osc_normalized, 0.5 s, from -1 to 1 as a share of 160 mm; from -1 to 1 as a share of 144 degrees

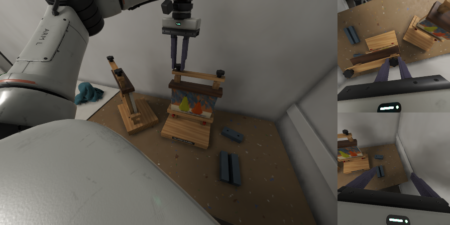R 314 -179 1242, 64 0 -76, 0 -100 0, 128. L 536 348 1139, 0 0 -100, -25 97 0, 30. Base. Head 41 45. Camera 131 53 1348, 53 46 -71, 65 -76 0

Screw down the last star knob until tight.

[0.000, 0.000, 0.000, 0.000, 0.000, 0.000, -1.00, -0.002, -0.003, -0.001, 0.001, 0.001, -0.440, 0.61, 0.000, 0.000, 0.000, 0.000, 0.000]
